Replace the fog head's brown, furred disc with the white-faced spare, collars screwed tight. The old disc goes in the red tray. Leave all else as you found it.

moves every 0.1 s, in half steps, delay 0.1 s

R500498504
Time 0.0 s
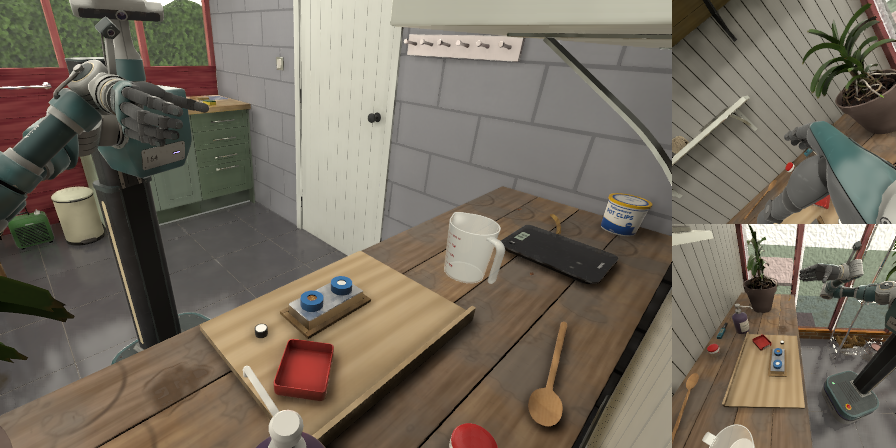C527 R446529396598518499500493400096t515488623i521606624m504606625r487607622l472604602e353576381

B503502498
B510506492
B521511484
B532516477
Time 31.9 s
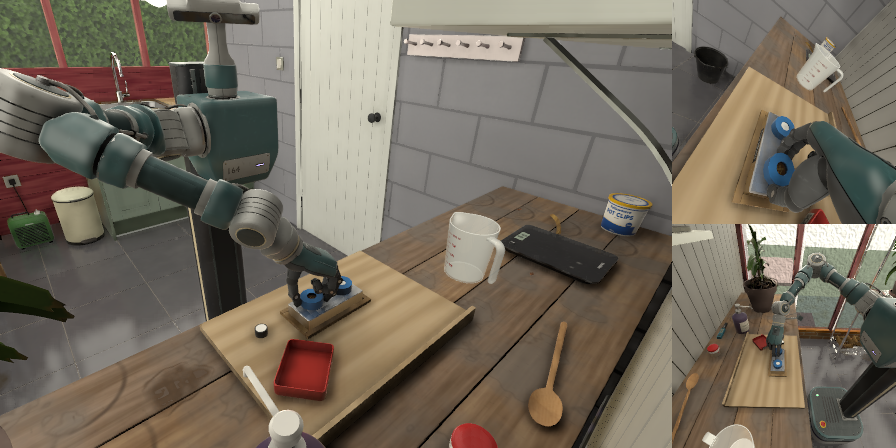C527 R496614392500600501588500548041t515517625i524574626m506573626r490540566l479539559e404529374

R499500503500428500500t501521495i498490497m500489496r500500497l500500498
R499500503500400500500t503533490i498484495m500483494
R501500502502388499500t502533489i498482495m500482493r500500497l501500497
R501498502502386499500i498480495m500481493r500500497
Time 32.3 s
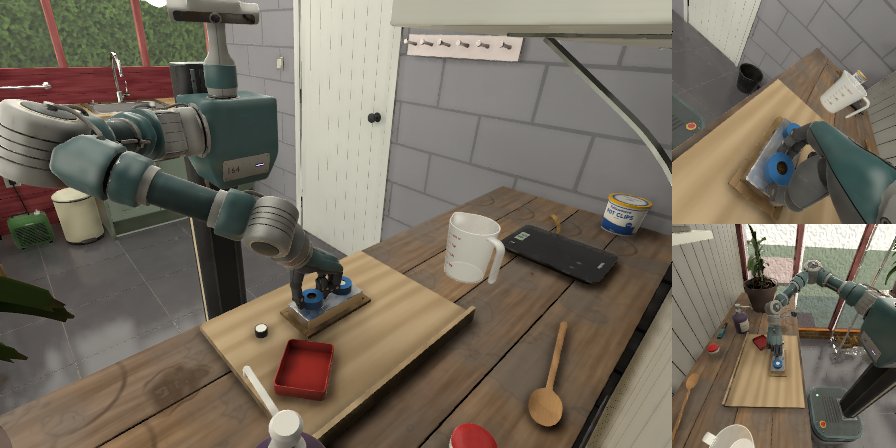C527 R496614392499600500558501581037t516520624i524573625m506572625r490540564l478540558e408539372

R502498504502388499500t502532490l501501498e599516513
R501498502500388500500r500500497l500500498
R501498502499388498500m499482494l500500498
R501498502500388500500r500501497l500500498
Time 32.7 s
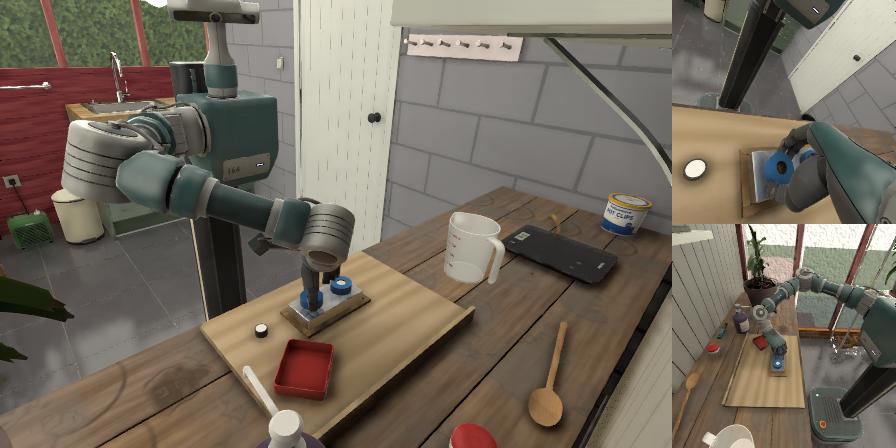C527 R496614392500600500479500598037t516520624i524573625m506572625r490540561l479540555e428544374

R501498502500388500500
R501498502500386500500i498481495r500501498l500501498e562484530
R501498502498386501500
R501498502497388499500r500501498l500501498e540458529
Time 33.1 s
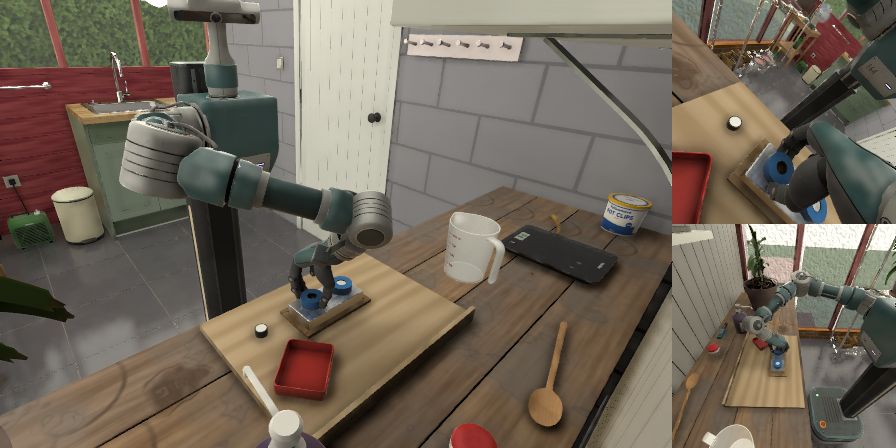C527 R496614392501600501414500551037t516520624i524573625m506572626r490541558l479540553e443543379

R501498502499388498500
R501498502500386500500
R501498502498386501500e496468506
R501498502497388499500
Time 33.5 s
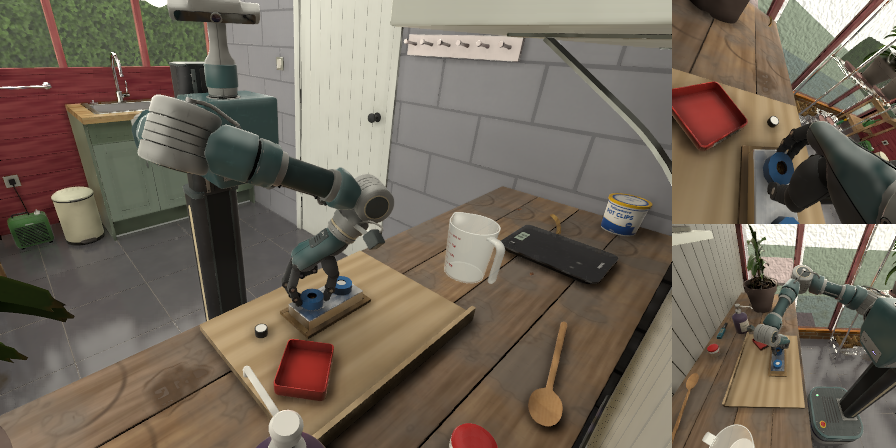C527 R496614392500600501404501470037t516520624i524573625m506572626r490542556l478541551e448536383

R501498502499388498500e470462495
R501498502502388499500e455474486
R501498502500386500500
R501498502499388498500
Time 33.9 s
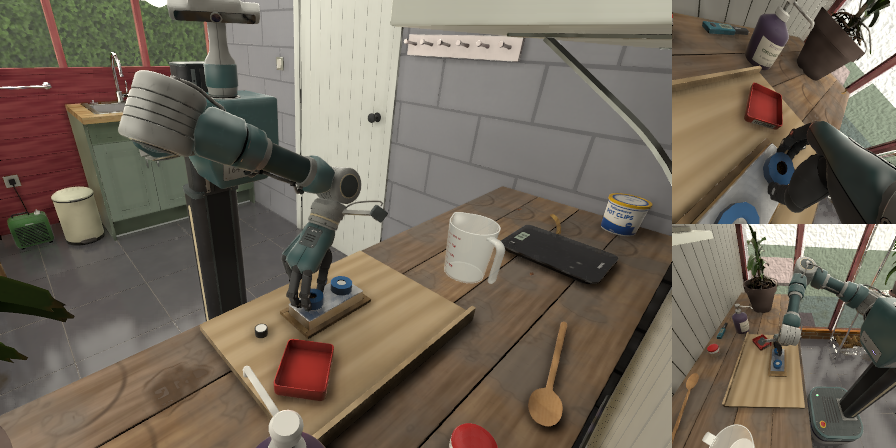C527 R496614392500600501457501410037t516520624i524573625m506572626r490542556l478541551e442529382

R501498502501388497500
R499498503502388499500t501533489r499501500l500501500
R500498504500388500500
R500498504500388500500
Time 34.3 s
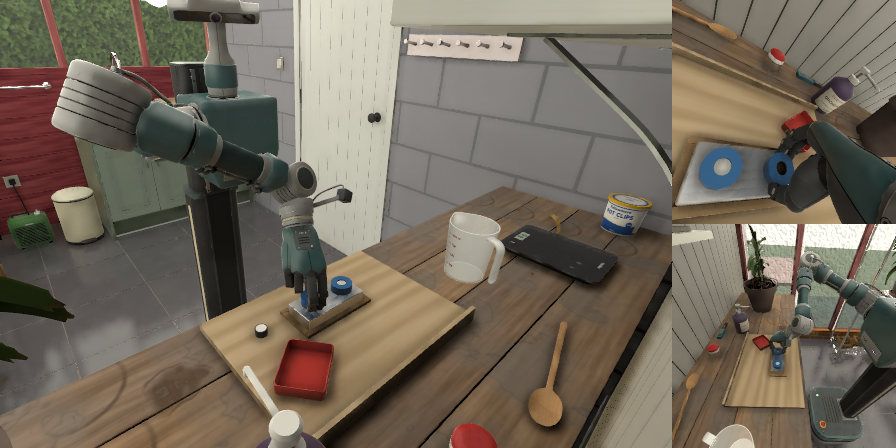C527 R496614392500600501539501408037t515520624i524573625m506571626r490542556l478542551e424526377

R499496503502390499500
R499498503502404499500
R499498503502426499500
R499500503502438499500e493464514
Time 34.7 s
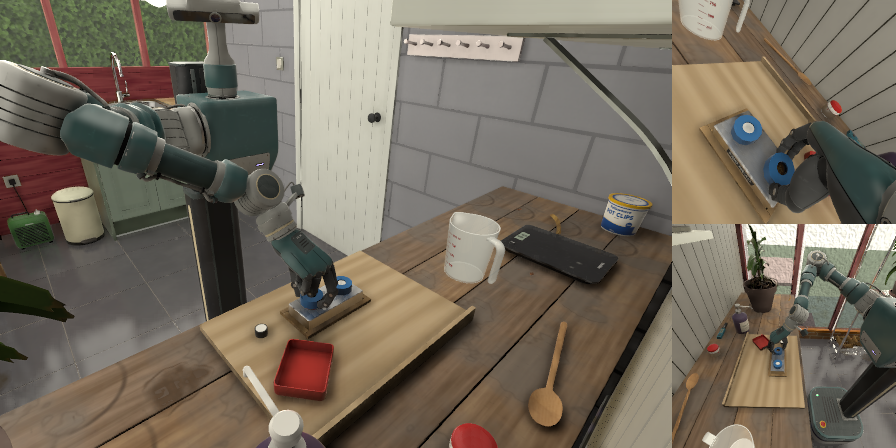C527 R496613393500600500593500463037t514520624i524572625m506572626r489543556l478542551e405527375

R500498500502448499500
R500496500500470500500t505533489
R500496500500490500500
hold
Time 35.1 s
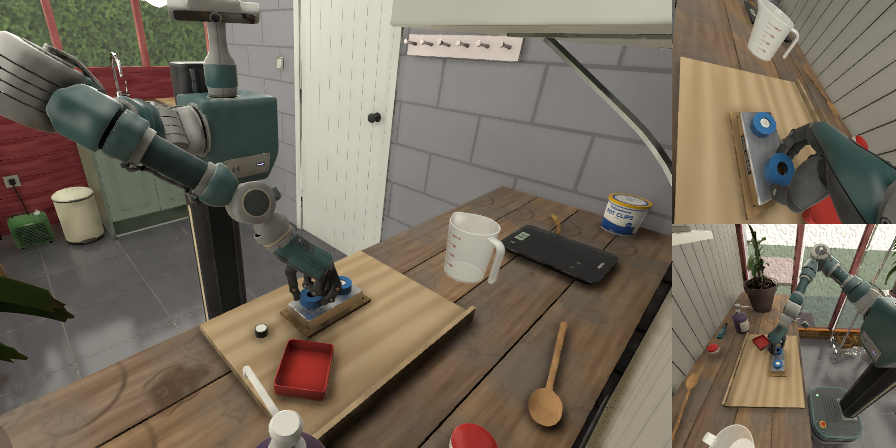C527 R496613392500600500600500498037t513520624i524572625m506572626r489543556l478542551e405519378

R501500502
R502498504500502500500
R502482504500506500500e489502500
R504470500500510500500e481508497
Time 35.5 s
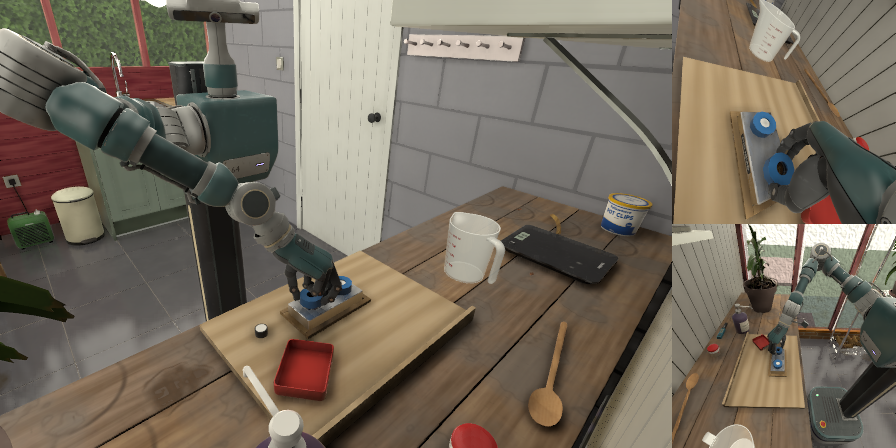C527 R496613392500600501600500498037t514520624i524572625m506572626r489543556l478542551e405519378

R517474493500522500500e489526489
R530490483498534501500e506542482
R535502479498538501500e518550482
R535506481500538500500e524548484
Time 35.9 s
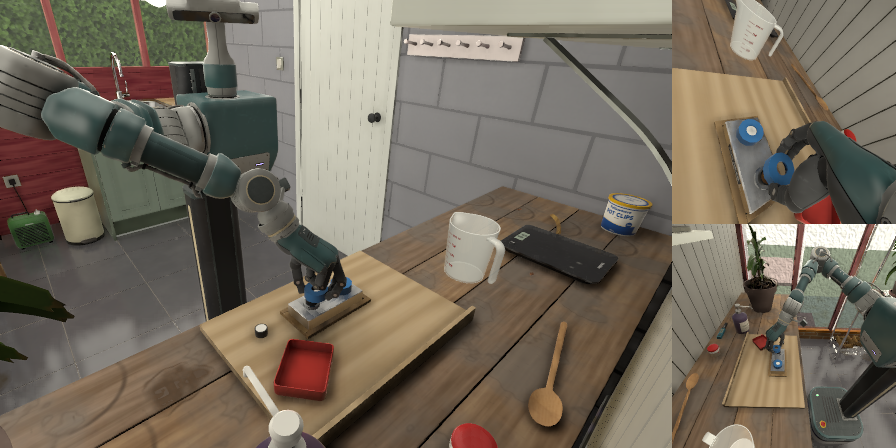C527 R499608390500600501599500483037t514520624i524572625m506572626r489543556l478542551e403524376

R534508482499540498500e532534489
R534510482497538499500
R534512482498538501500
R534514482498538501500
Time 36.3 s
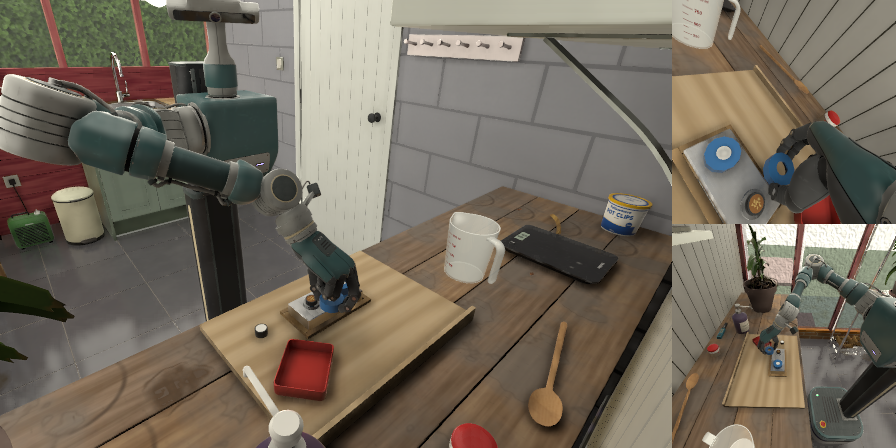C527 R507610385500600501588500452037t514520624i524572625m506572626r489543556l478542551e413531374

R531516481498538501500
R529516481500538500500
R530518483499538498500
R530520483497538499500
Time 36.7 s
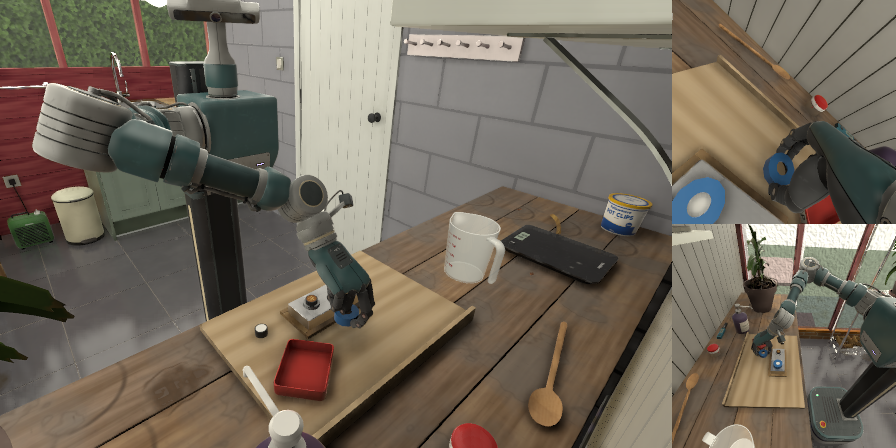C527 R513614381500600501573501432037t514520624i524572625m506572626r489543556l478542551e421533374

R527526487498538501500
R521528489498536501500
R513528495498526501500
R506524500500514500500
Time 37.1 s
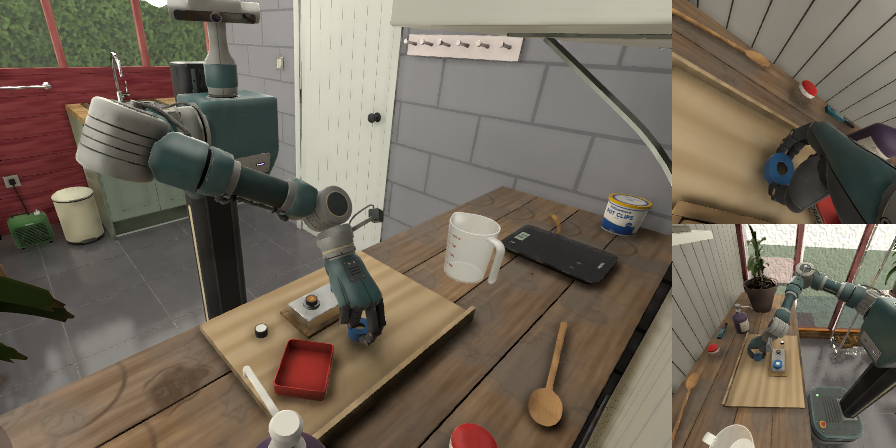C527 R519619377500600501551500414037t514520624i524572625m506572626r489543556l478542551e433537376

R501514502
R499504503
Rt505533489
hold
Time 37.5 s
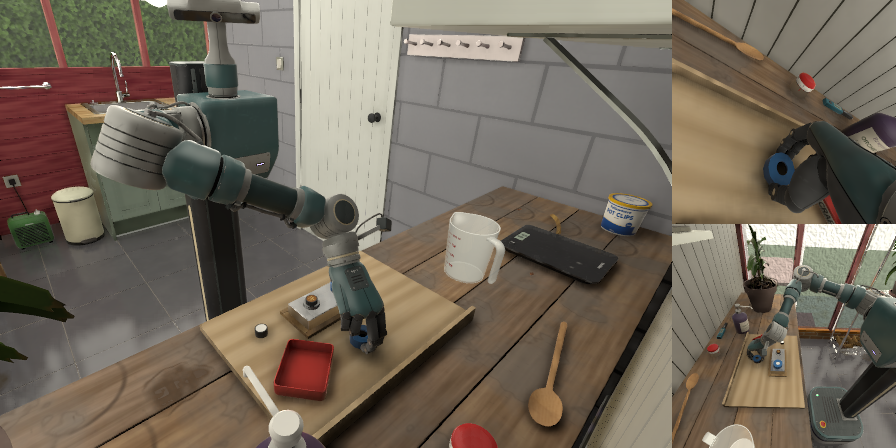C527 R520622376500600501546500411037t514520624i524572625m506571625r489543556l478542551e435539377

hold
R499504503
R499506503
hold
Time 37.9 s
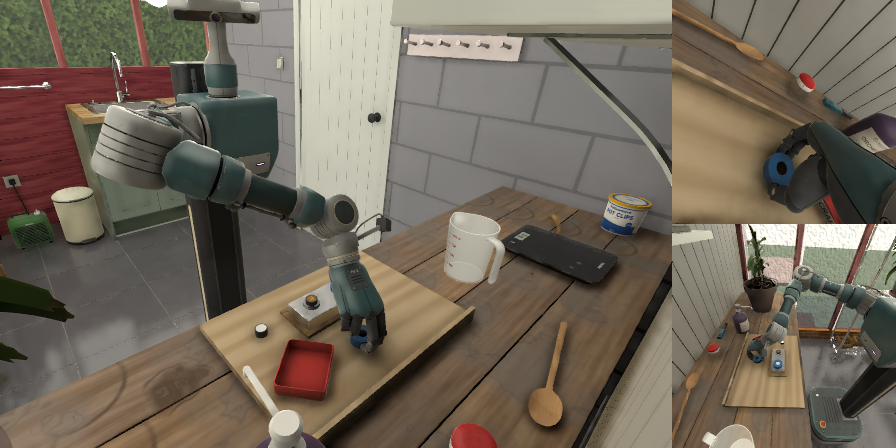C527 R520622376501600500546500411037t516520624i524572625m506571625r489543556l478542551e435539377

hold
R499504503t502524494i498487497m500488496
Rt501507499i499496499m500496499
Rt500499500i500501500m500501500
R499500503t500499500i500502500
R499488503t500499500i500502500m500502500
R499472503t500499500i500502500m500502500e497480503
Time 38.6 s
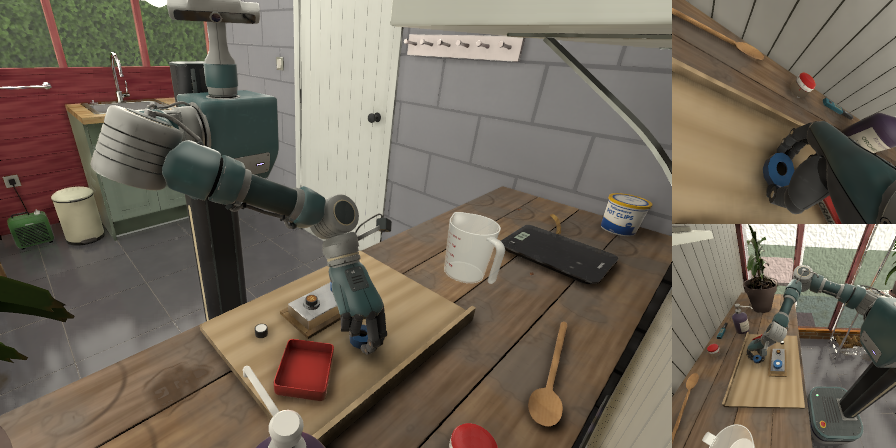C527 R520622376500600501546501411041t516517624i524574625m506573625r489543556l478542551e435539377

R500458504t500495500i500506500m500507500r500499502l500499501
R500454504t500491500i500511500m500511500l500499502
R501470502t500490500i500511500m500512500r500498506l501498505
Rr500499504l501499503
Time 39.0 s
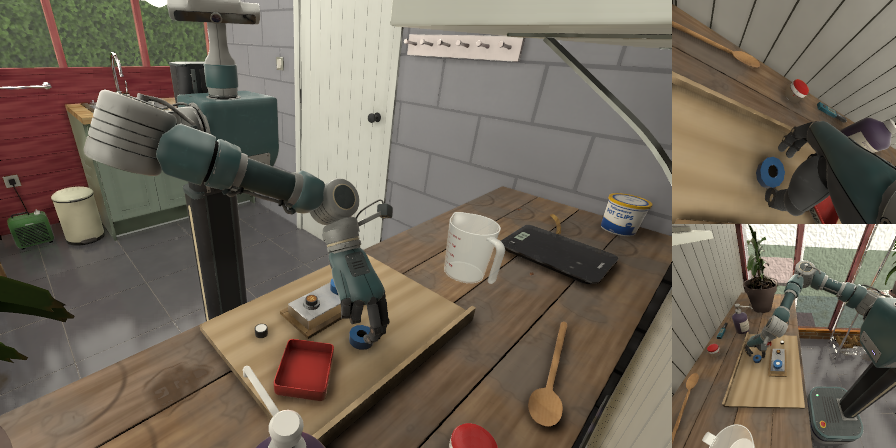C527 R520614376500600501546500411056t516510624i524583625m506582626r490542558l478541553e434535377

Rl501498505
Rt500499500r500500502l501499504
Rl500500501
Rt500499500i499503500m500495499r500500502
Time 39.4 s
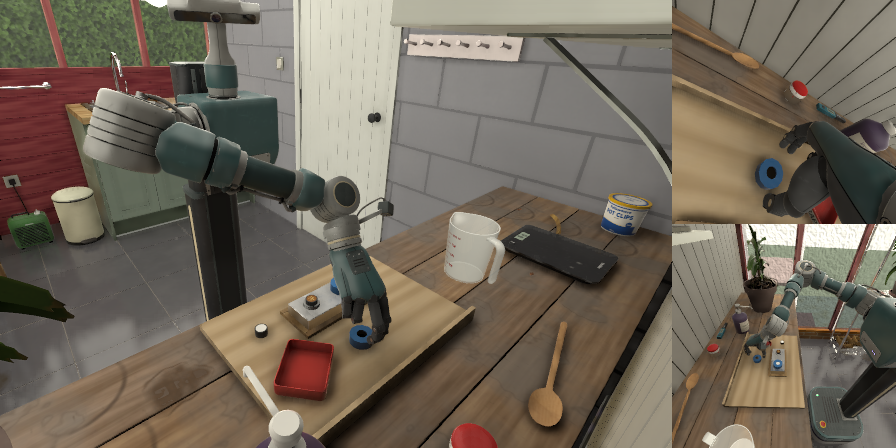C527 R520614376500600501546501411066t515506624i524587625m506587625r490541563l479539558e434534377

Rt499493501i496509501m499481490r500500502
Rt500487500i494515500m499461470l501500501
Rt500485498i494514498m500464455r500500502
Rt500489498i495508498m501479462
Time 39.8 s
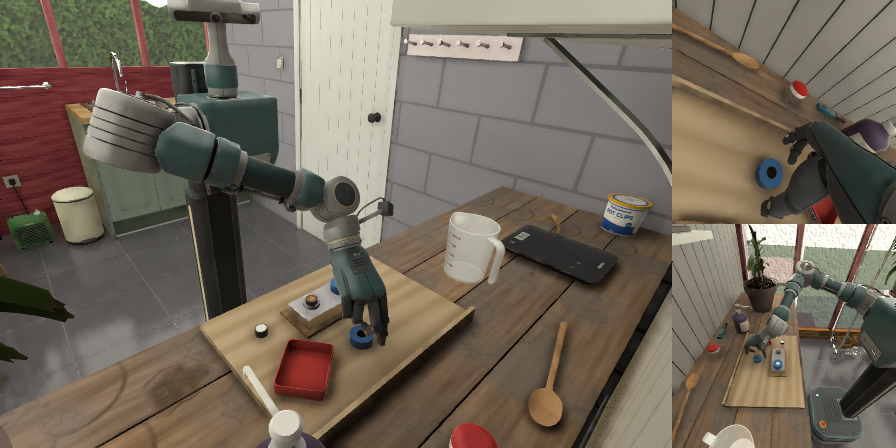C527 R520614376500600501546501411067t515496625i519601626m505555605r490541565l478540558e434534377

Ri498503499m501495483l500500501
Ri498503499m501499494
Rm500500497
R499496503499502498500t500503501i499497501
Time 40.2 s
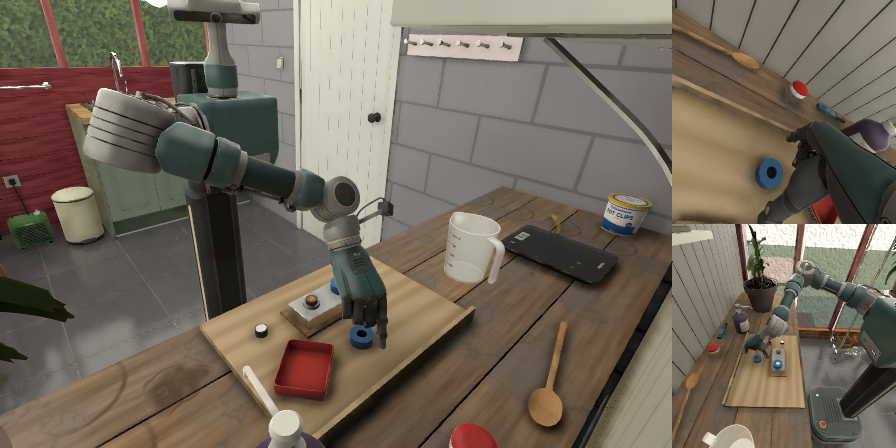C527 R520614376500600501546501411072t515487623i516605624m506544577r490541566l478540559e434534377

R495486504502510495500t500508502i499492502l501499501
R490476508504520490500t500511501i500489501
R483476511505528485500t500512501i500488501
R478482515504530483500t500511500i500490500
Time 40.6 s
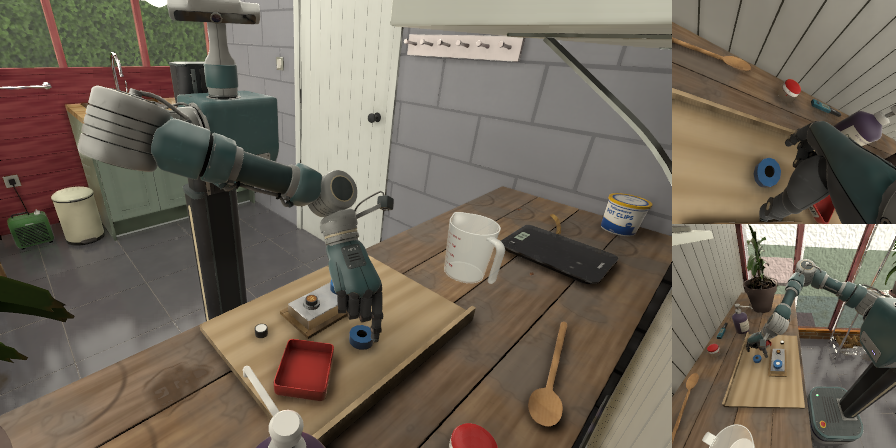C527 R519611377506600503537500407057t515497625i515595626m506544575r490541566l479539560e432533377

R475488517504532483500t500511500i500489500
R474492520504532483500t500510500i500490500
R472496520501532482500t500510500i500490500
R472496520501530482500t500510500i500489500
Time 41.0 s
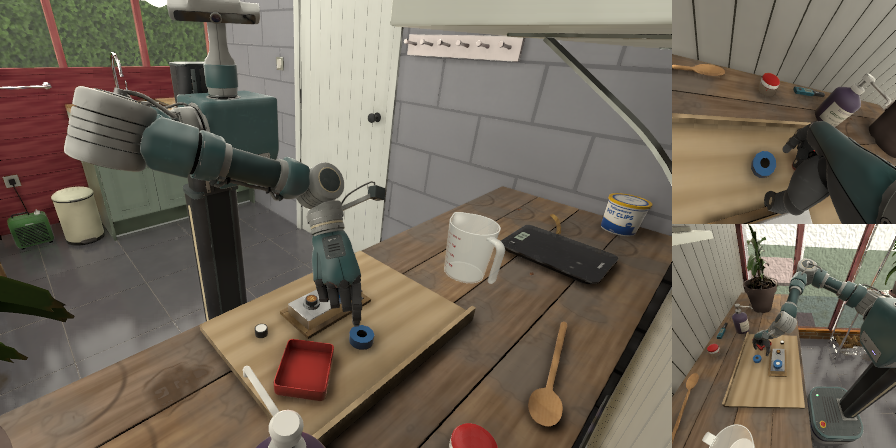C527 R514608381520598503514500401038t515510625i515582626m506544575r490540566l479539560e428533376

R472496522501530482500t500509500i500489500
R474498521499532481500t500509500i500494500
R474500521497532482500t500501499i500494499
R472500522497530482500t501512497i502485496m500500497r500500498l500501498
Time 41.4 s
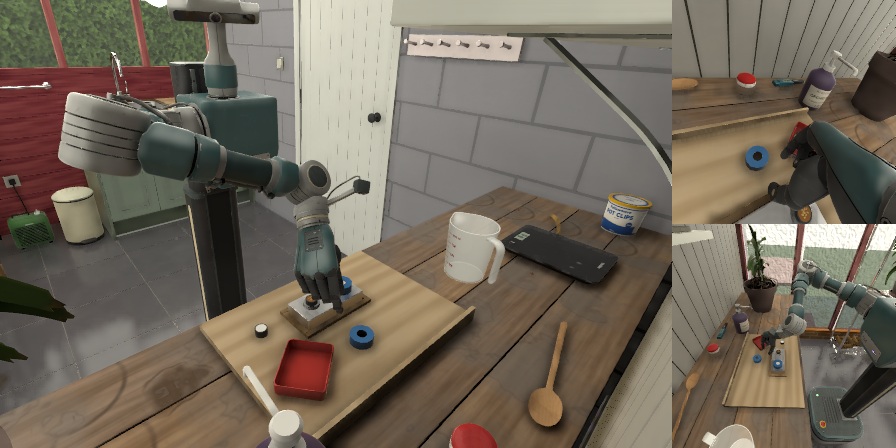C527 R508608384534594496491499400021t515521625i515571626m506544575r490540566l479539560e426535375

R472500522495530483500t500503500i500499500m500500499r500499500l500501500
R472500522495532483500t501508499i501494499m500500499r500500499l500500499
R475502523493532483500t500497501i499507501m500500502r500500501l500500501e523510503
R475502523493532483500
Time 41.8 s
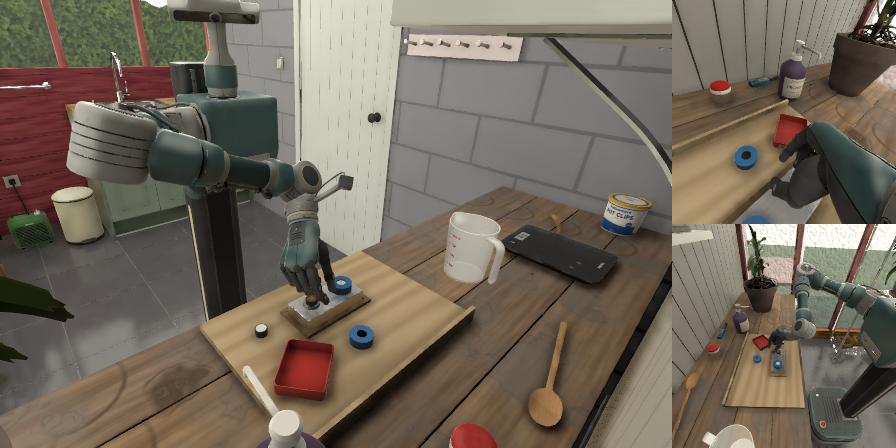C527 R503608388544589484468499405011t515528624i516564624m506544573r490540565l479539559e428538375

R475502523491532484500i499506501
R475502523489532485500e537506511
R475500523489530485500e542492517
R476500525488530486500e549488523
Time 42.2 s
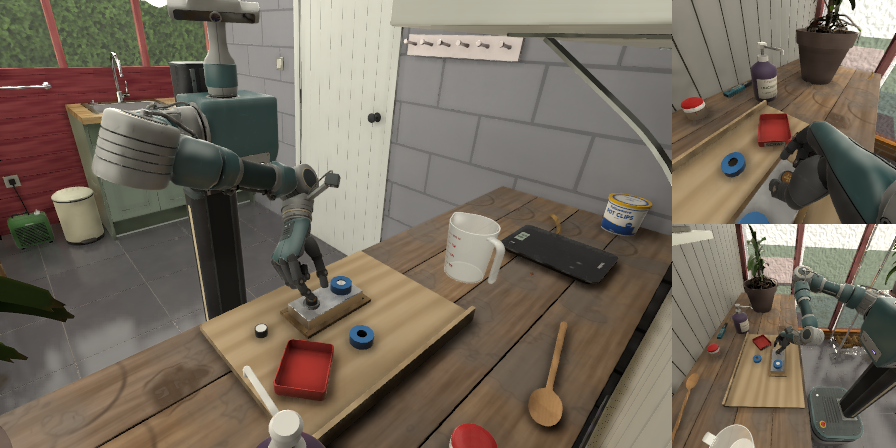C527 R497608392549581468447498415018t515524624i515570625m506544575r490540566l478539560e435540376

R476502525488532486500e552492526
R479502522488530488500e547494524
R486502512492518492500e528496516
Re509500505
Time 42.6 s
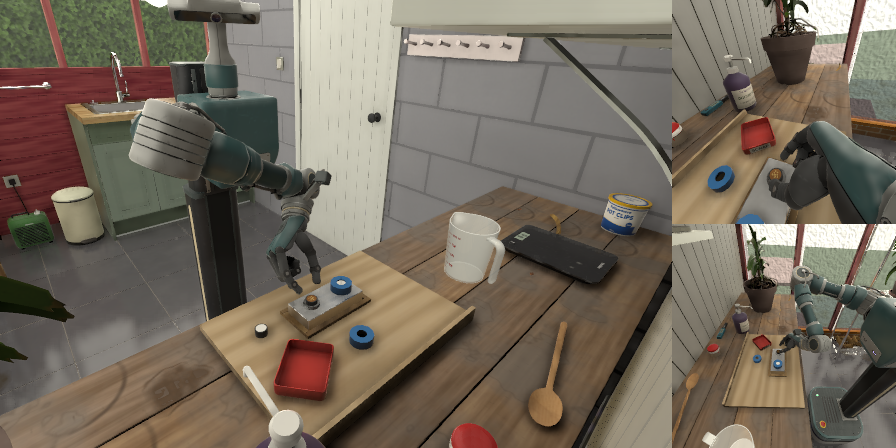C527 R493608396548573451430498429018t515524624i515570625m506544575r490540566l478539560e446538382

hold
R501498502500500500500
R502498504
hold
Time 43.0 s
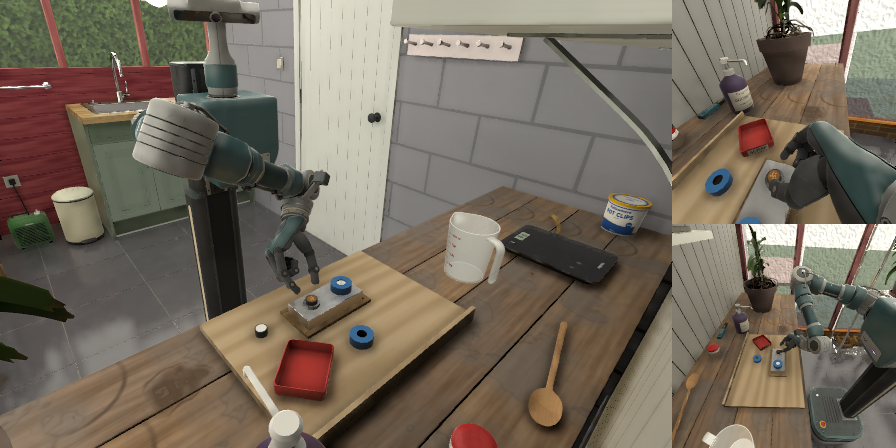C527 R492608396548573450429498430018t515524624i515570625m506544575r490540566l478539560e447538382

R503502501
R511518495e509496505
R518534490e521494513
R516534491e520502511
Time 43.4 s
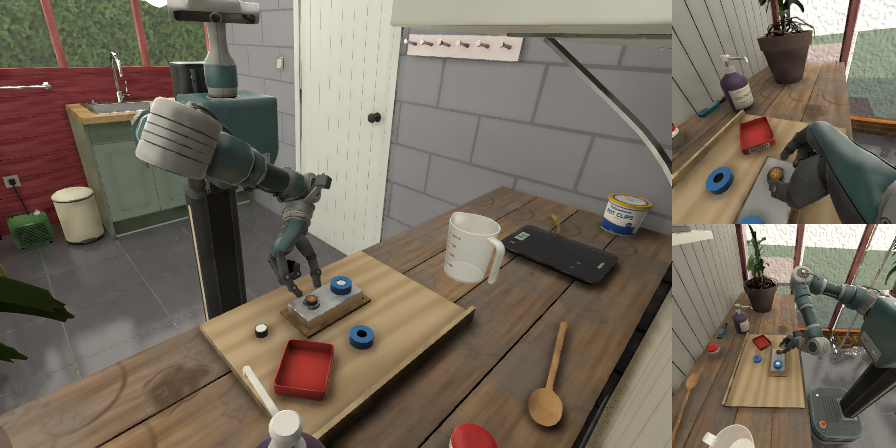C527 R494611395548573450429498430018t515524624i515570625m506544575r490540566l478539560e448537383

R507528497e514510507
R501516502e504510500
hold
Rt499500500
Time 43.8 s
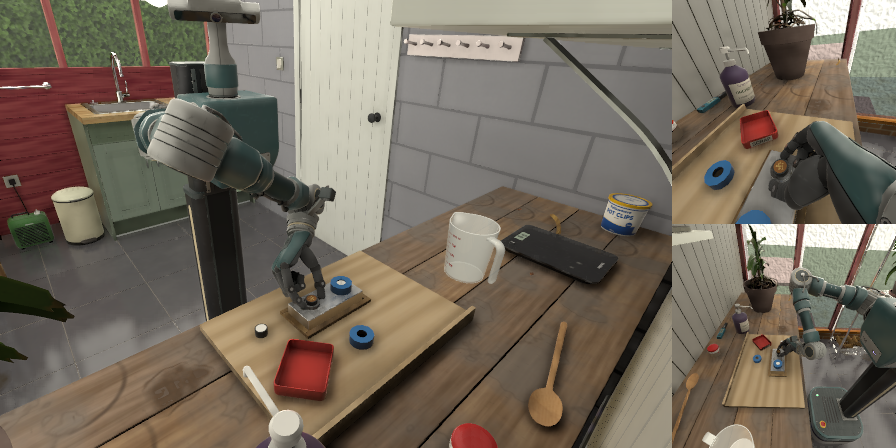C527 R495616394548573450429498430018t516524624i515570625m506544575r490540566l478539560e451538385

R501500502t499502500
Rt499504500
hold
Rt499504500
Ri500496499
R501502502t500510497i501488497m500500497r500500498l501500498
Rt500518495i502481495r500500497
Rt501520493i503480494m500500497l501500497
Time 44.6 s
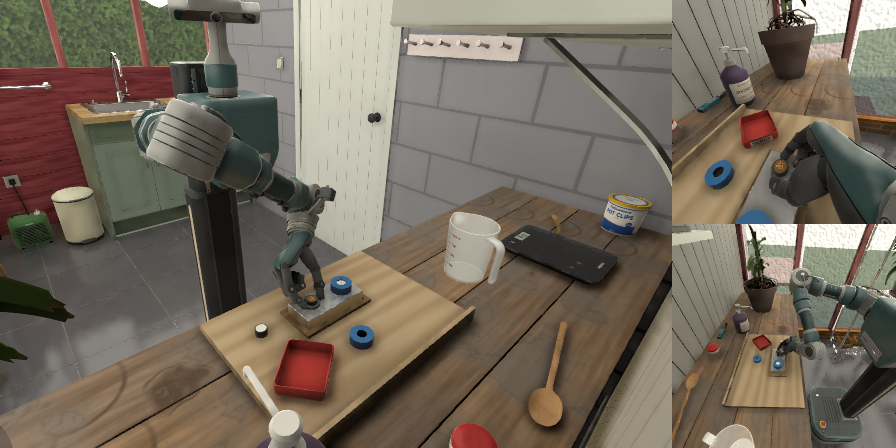C527 R495616394548573450429498429014t516527624i515569625m506544574r490540566l479539559e451539384

Rt500516495i502485496m500500497r500500497
Rt499516495i502483495m500500497r500500497l500500498
Ri502482494m500500497l500500498
Rm500500497r500500497l500500498
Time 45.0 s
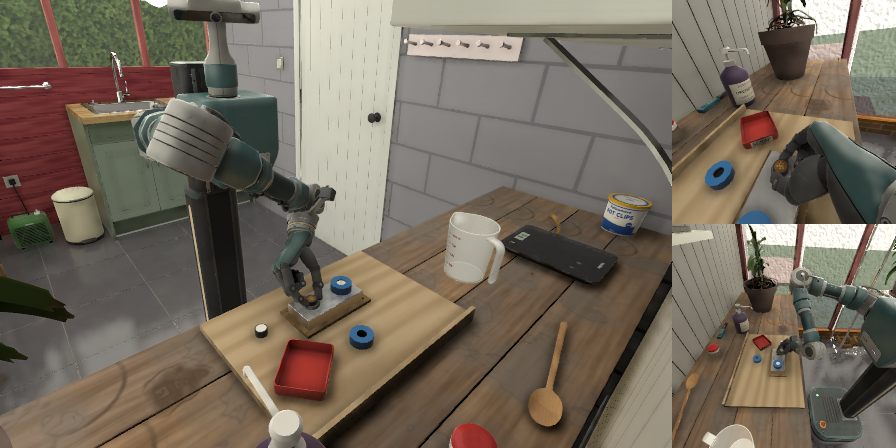C527 R495616393548572450429498430006t518532623i516564624m506544570r490540562l479540556e451539384

hold
Rm500500497r500501497l501501498
R499502503
R498500501m500500497r500501498l500501498
R499494503
R499486498
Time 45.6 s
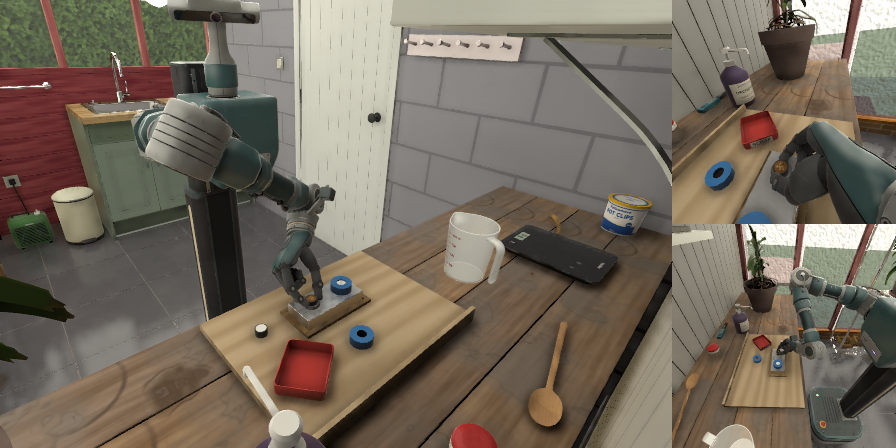C527 R495616393548573450429498429007t518532623i516564624m506544565r490541558l479541553e450538384

R499472483502498504500m500501499r500501499l500501499
R500460463505496507500
R498468427508494508500t502519494i502484495r500501499
R498488401511492511500t502512496i501490497r499501499
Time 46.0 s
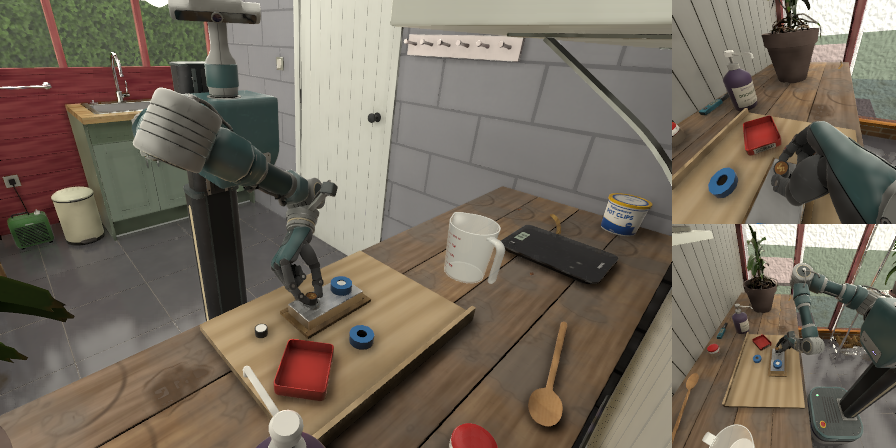C527 R495611389547575453430498428008t515531624i516563624m506544563r490542557l478542551e445534383

R500500390512490512500t502507498i501495499
R501504393512488512500t502509498i501492498r500501499e427504476
R502506406509490511500t501511497i501489497e436520477
R499508425506492510500t501513496i501487496r500501500e456520483
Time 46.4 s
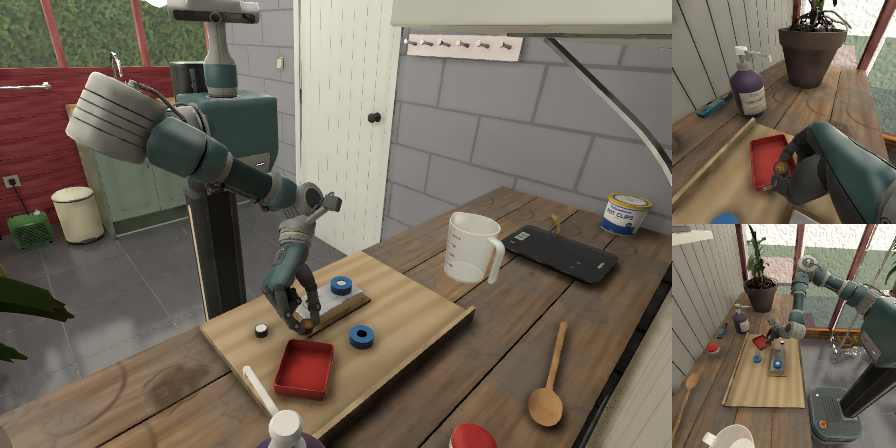C527 R495610367543582463436499423009t516531624i516565625m506545563r490542556l478542551e428530377

R499504457t501515495i502485495
R499500487501498502500t502517494i503483494
Rt502514495i503485495
Rt501508498i502492498
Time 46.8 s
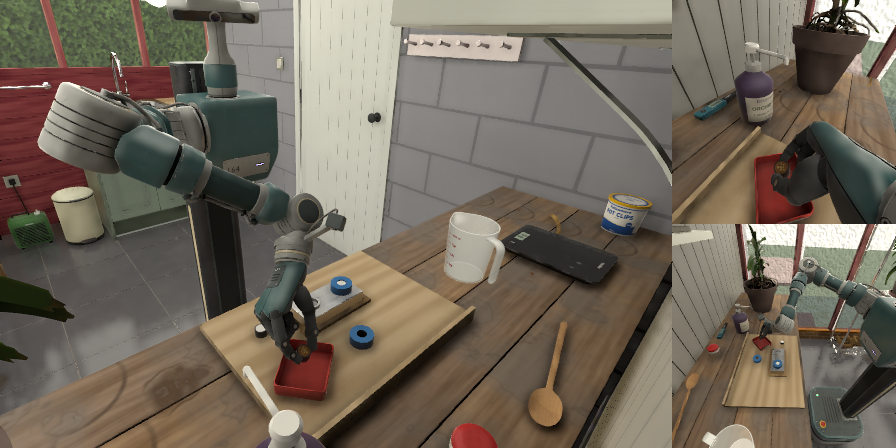C527 R495612356540585467439498421008t516532624i515564625m506545563r490543556l478542551e423533374

R502502504t501505499i501494499
R502524504i500494498e499534492
R502546504e502554488
R499546503t501510498i501491498
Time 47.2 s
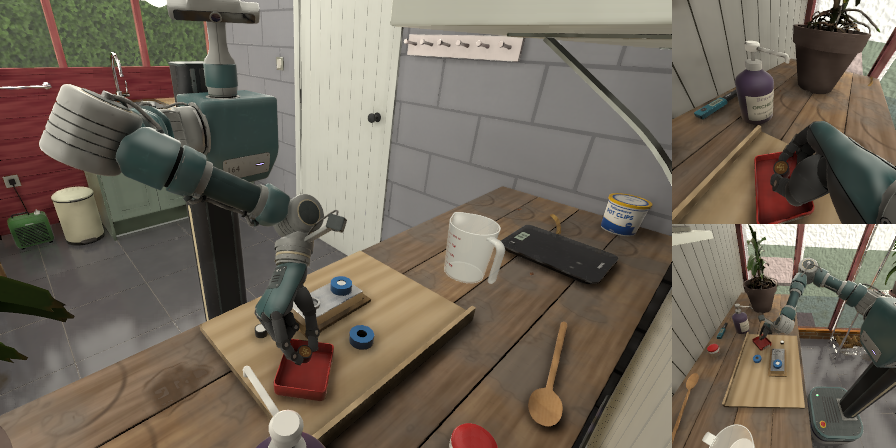C527 R495613356540585467439498421009t516530624i516565625m506545563r490543556l478542551e423535374

R500528504t501507499i501494499
R500512506t500502500i500498500
R502502504t500499500i500500499
R501498502t500498500i500501500
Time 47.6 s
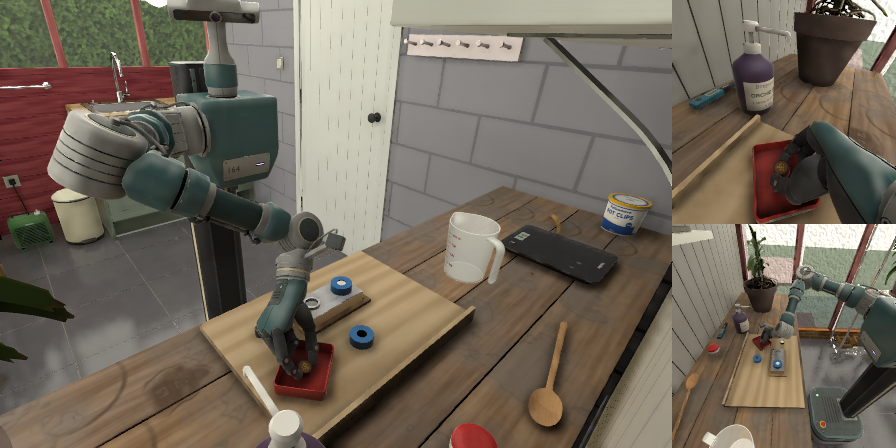C527 R495621357540585467439498421009t516530624i515565625m506545563r490543556l478542551e424541373

Rt500498500i500502500
Rt500497499i500502500
Rt500495500i500504500m500500501
Rt499494500m500499505r500500503l500500503
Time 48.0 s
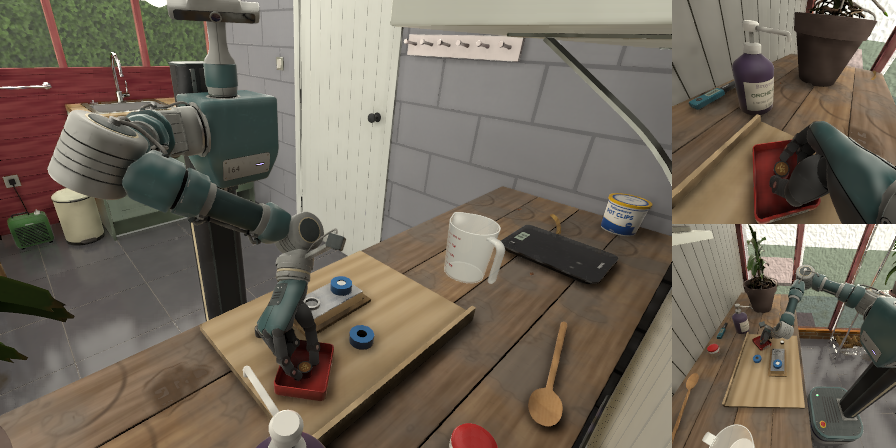C527 R495621357540585467439498421013t516528624i515567625m506545563r490543556l478542551e424541373

Rm500500506r500498506l500499504
Ri500502500m500500506r500499504l501498506
R499498503m500500506r500498505l500499503
Rm500499504r500499504
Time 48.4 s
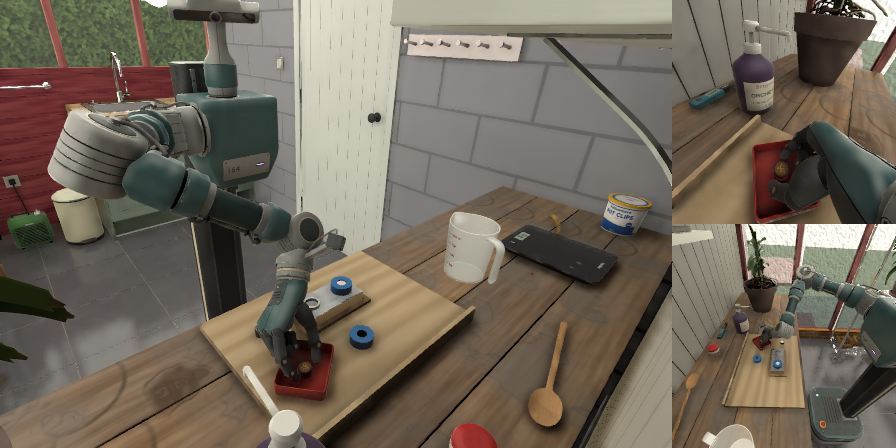C527 R495621357540585467439498421020t515522624i515571625m506544569r490542561l478541555e424541373

Rm500499503r500498503l500500502
R501498502m500500502r500500502
Rr500500502
R501488502
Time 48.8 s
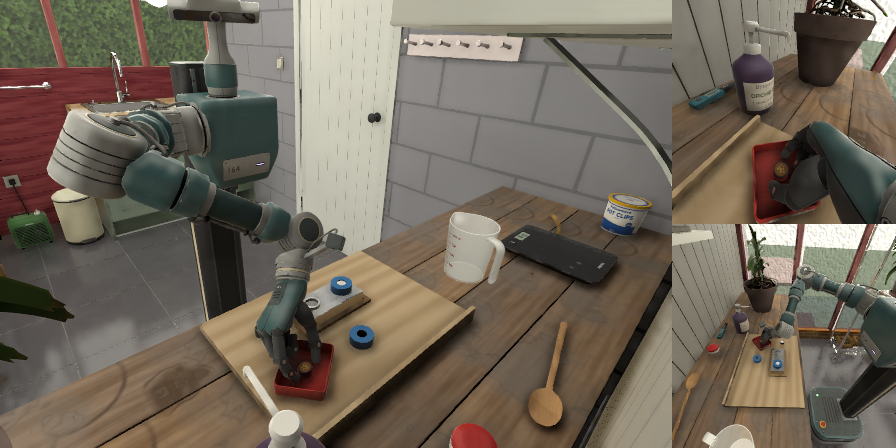C527 R495620356540585467439498421020t515522624i515572625m506543573r490540565l478540558e424541373

R499472503l501499501
R490456513499506498500
R475450530497514497500
R458462550497520497500
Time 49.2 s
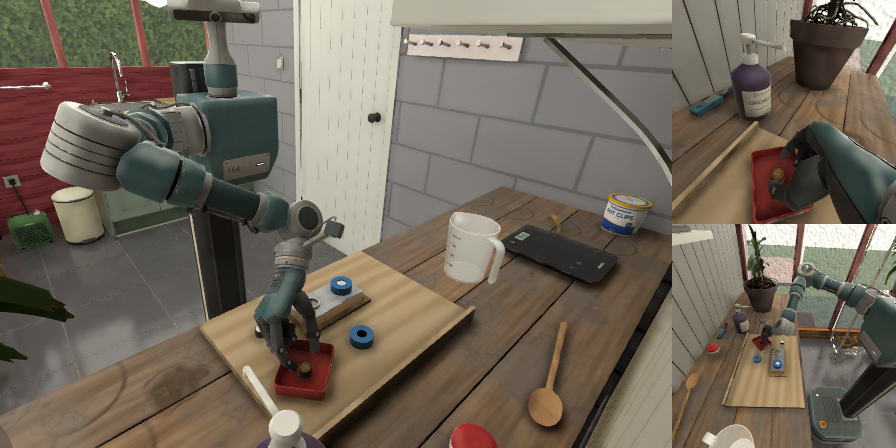C527 R494614358540585466436499423020t515522624i515572625m506544574r490540566l479539559e422538373

R441486568496526495500
R434506577494528496500
R433518580494530496500e525516503
R437520574494528496500e536502509
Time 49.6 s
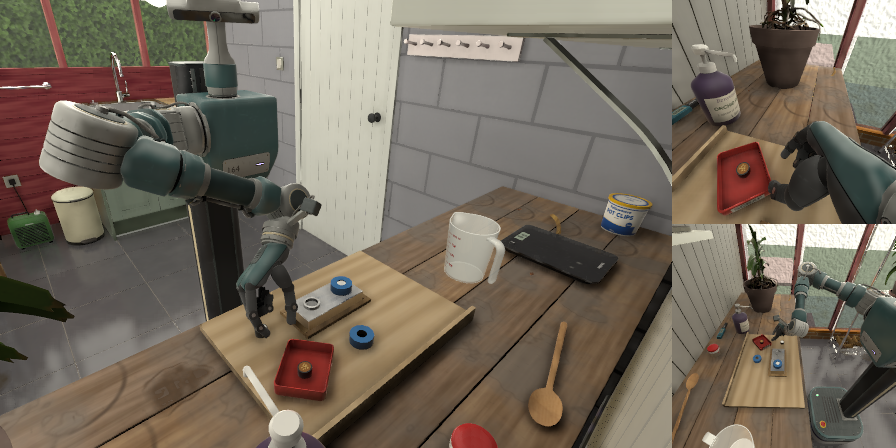C527 R481612372535582456423499436020t515522624i515572625m506544574r490540566l479539559e421538373

R446518563495524498500e536498509
R464512543496516500500e529496507
R482508520498508501500e518498506
hold
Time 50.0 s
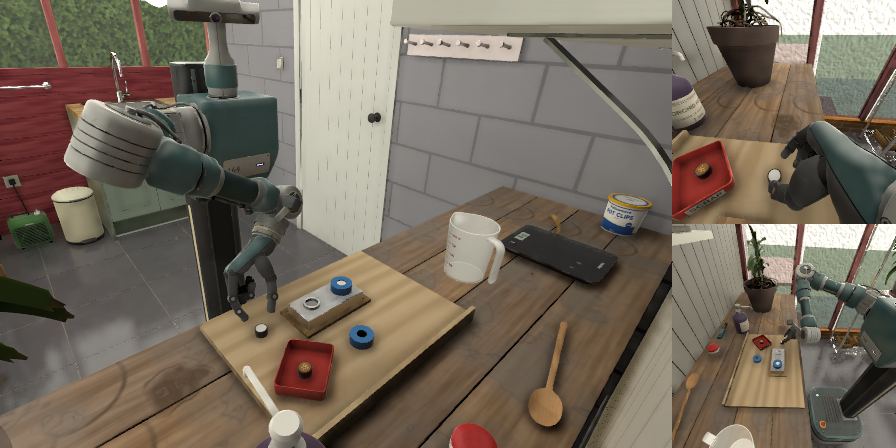C527 R471615382530580448414498448020t515522624i515572625m506544574r490540566l479539559e429538375

R499500503
hold
R504508498t500501500
R513526490t500507499i500495499m500500499r500500499l500500499
R514534488t500501500i500500501m500500501r500500499l500500501
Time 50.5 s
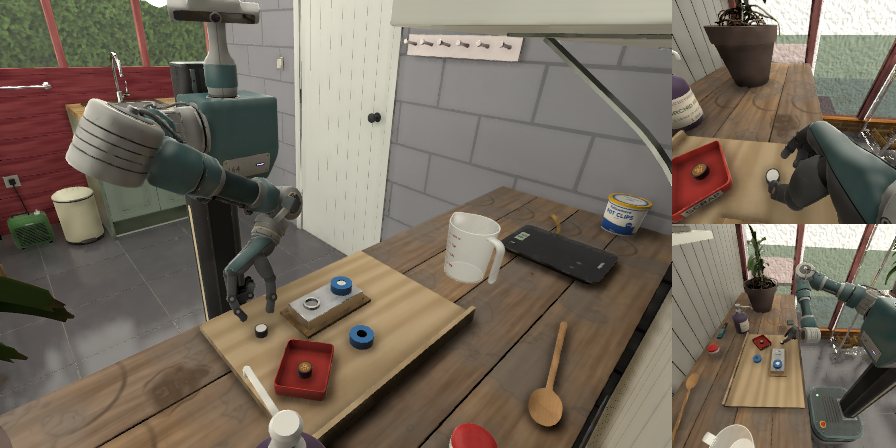C527 R471616382530580448414498448020t515522624i515572625m506544574r490540566l479539559e429538375

R510530494t500507499i500494499m500500499l500500499
R504522500t500497501i500501501m500500501r500500501l500500501
hold
hold
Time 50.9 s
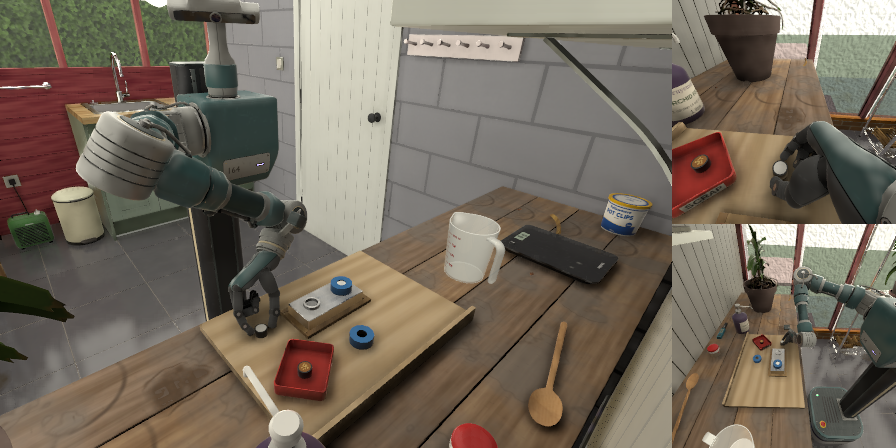C527 R473622380529580448414498449013t515527624i515568625m506543573r490540566l479539559e432542375

hold
Rt500506500i500494500
hold
R499500503t500506500i500494500
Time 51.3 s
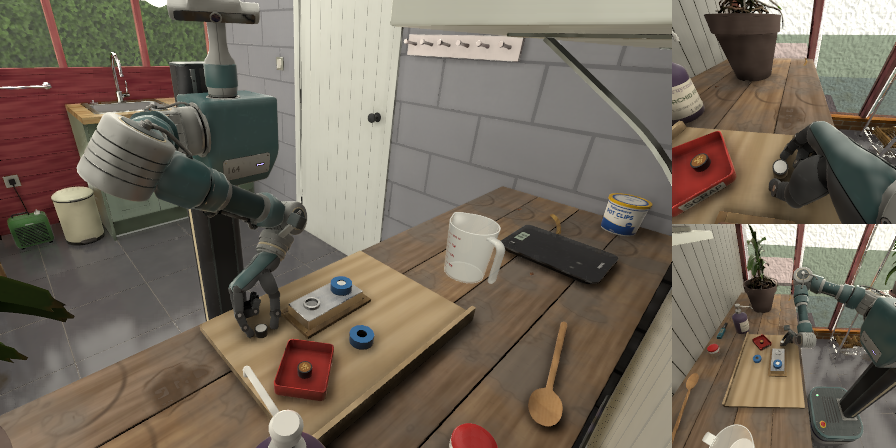C527 R473623380530580448414498448014t515526625i515568626m506543574r490540567l478539560e432542375

Rt500505500i500494500
Rt500503499i500496499r500500499
R501500502t500509497i501490497m500500498r500500498l500500498
Rt501515495i502484495m500500497r500500497l501500497
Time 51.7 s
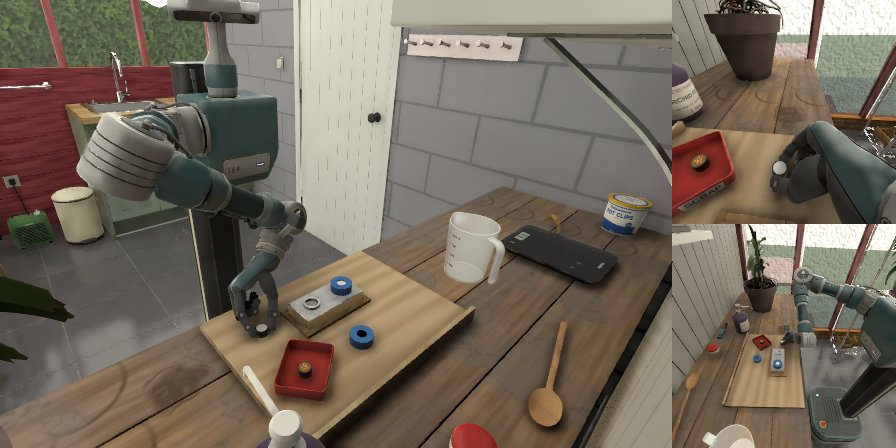C527 R473623380530580448414498448010t515529625i515564626m506543574r490540566l478539560e432542375

Rt501518494i503483494m500500497r500500497
Ri503483494m500500497r500500497l501501497
Rm500500497r500500497
Rm500500497r500500497l500500498
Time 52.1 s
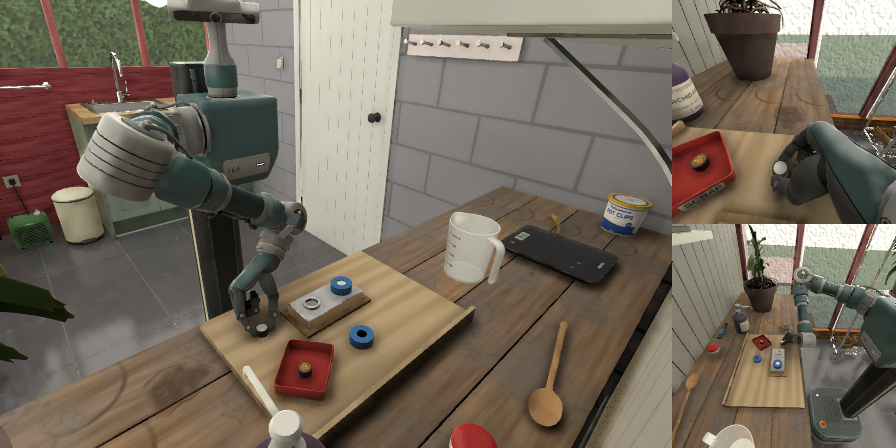C527 R473623380529580448414498448008t515530624i516563625m507544570r490540562l479540556e432543375

Rm500500497r500500497l500500498
hold
R502492504m500500497r500501497l500501498
R504478505500498500500
R516464513500492500500m500500497l500501498
